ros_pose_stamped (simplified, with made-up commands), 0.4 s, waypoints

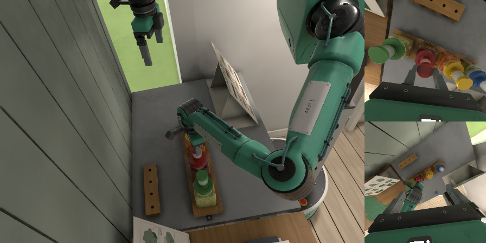R 594 187 613, 0 0 -100, -20 -98 0, 110. L 498 293 227, 0 0 -100, 33 -94 0, 42. Base. Camera 430 874 1062, 11 -65 -75, -99 -2 -13
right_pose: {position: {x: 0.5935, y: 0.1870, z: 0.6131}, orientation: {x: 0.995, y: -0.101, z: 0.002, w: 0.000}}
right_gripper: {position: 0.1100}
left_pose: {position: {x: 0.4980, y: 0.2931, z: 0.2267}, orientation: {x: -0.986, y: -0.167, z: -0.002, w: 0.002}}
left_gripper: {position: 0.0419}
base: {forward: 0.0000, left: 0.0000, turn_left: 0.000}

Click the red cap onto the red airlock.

right_pose: {position: {x: 0.5930, y: 0.1868, z: 0.6134}, orientation: {x: 0.995, y: -0.101, z: 0.002, w: 0.000}}
left_pose: {position: {x: 0.4977, y: 0.2925, z: 0.2174}, orientation: {x: -0.986, y: -0.167, z: -0.002, w: 0.001}}
left_gripper: {position: 0.0319}
